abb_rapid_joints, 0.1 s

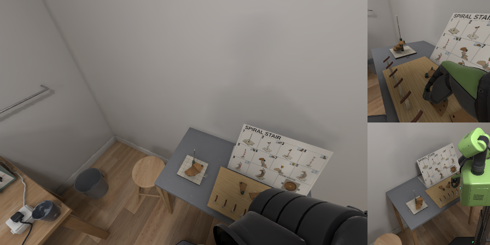R joints -52 47 69 31 80, 125 -456 72, 17 43 -89, 93 -36 0, 3, tips 15 32 124, 17 57 125, 6 44 64, -10 42 56. Torso joints 914. Base. Head -29 46. Camera 121 -39 870, 61 -33 -72, -48 -88 0
MoveAbsJ [-52.5,47.4,69.0,30.9,80.5], vmax, fine, tool0;
g_MoveTo 3.1;
Set_thumb [15.0,32.5,124.2];
Set_index [16.5,57.5,125.5];
Set_middle [6.4,43.7,63.7];
Set_ring [-9.9,42.2,56.2];
Set_torso [913.5];
Set_base [0.0,0.0,0.0];
Set_head [-28.6,45.9];

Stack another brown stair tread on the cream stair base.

MoveAbsJ [-52.1,46.9,69.2,30.0,80.2], vmax, fine, tool0;
g_MoveTo 0.0;
Set_thumb [16.1,41.9,121.1];
Set_index [17.8,48.0,122.0];
Set_middle [6.4,44.8,63.0];
Set_ring [-9.9,43.0,55.4];
Set_torso [941.4];
